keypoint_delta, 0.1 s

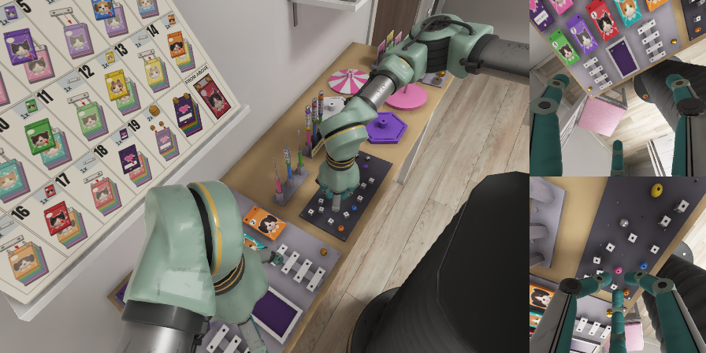R 97 637 404, 0 100 1, 75 0 -66, 21, tips 0 -18 147, 17 9 146, -16 9 147. L -91 443 109, 0 100 0, 60 0 80, 142, tips 0 82 147, 71 -41 147, -71 -41 147. Camera 699, -11 79 61, 99 14 0

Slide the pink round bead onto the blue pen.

R501518498502501494500500507t500500500i500500500m500500500 L500500500
